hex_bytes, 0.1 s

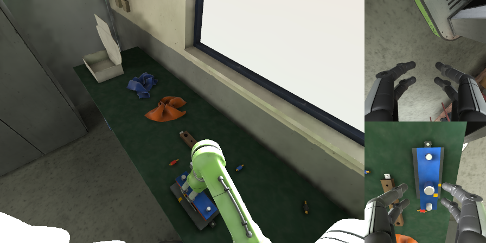R 61 644 220, -2 100 5, -79 2 -61, 70, tips 18 -43 146, 18 43 146, -18 43 147, -18 -43 147. L -364 1074 -130, 1 95 -31, 78 -20 -60, 39, tips 18 28 147, 18 -28 146, -18 -28 146, -18 28 147. Base. Head 0 50. Camera 1648, 0 77 64, 100 0 0

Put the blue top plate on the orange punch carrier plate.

7F37617858537527FF718800800800800800800800800800800800800800800800800800800AEF800800800800800800800800800800800800800800800800800
